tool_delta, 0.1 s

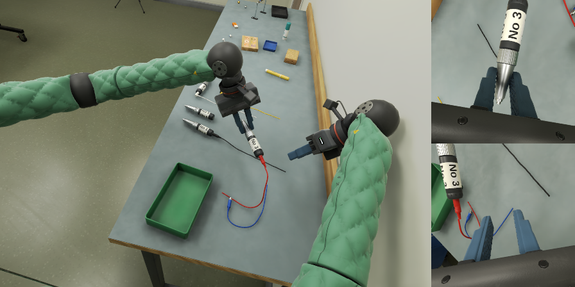R 272 513 448, -51 84 19, 78 36 51, 28. L 137 506 538, 40 90 -15, -90 36 -26, 19. Camera 663, 7 73 67, 100 -9 0

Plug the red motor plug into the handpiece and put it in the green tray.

R489498491500500500500 L522543479485508507481
